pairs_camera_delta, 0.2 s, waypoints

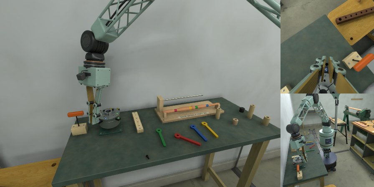R -218 118 636, -9 97 21, -84 -18 51, 9. Base. Camera 1325, -4 -92 -40

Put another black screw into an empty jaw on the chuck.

position x=+9 y=-23 z=+1 rotation rx=-5.7 ry=-1.2 rz=+3.4 grip=-1 | base forward=+0 left=+0 turn_left=+0.0
